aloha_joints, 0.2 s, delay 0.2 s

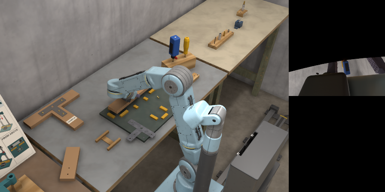R joints 13 16 19 111 -79 86 -82, 485 -113 38, 0 -72 -69, 100 1 -1, 57. Torso joints 312. Base. Camera -303 810 1107, 47 -58 -66, -77 -63 1
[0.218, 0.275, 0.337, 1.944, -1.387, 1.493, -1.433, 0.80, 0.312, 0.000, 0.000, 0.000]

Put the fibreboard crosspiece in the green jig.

[0.210, 0.271, 0.342, 1.960, -1.384, 1.494, -1.415, 0.66, 0.312, 0.000, 0.000, 0.000]
